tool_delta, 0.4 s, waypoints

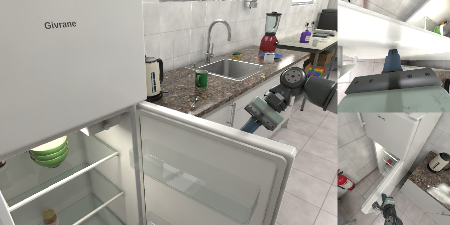R 208 373 583, -67 70 -25, -73 -56 39, 0. Camera 1316, 0 45 90, 100 0 0

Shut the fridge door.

R576514560492492499505
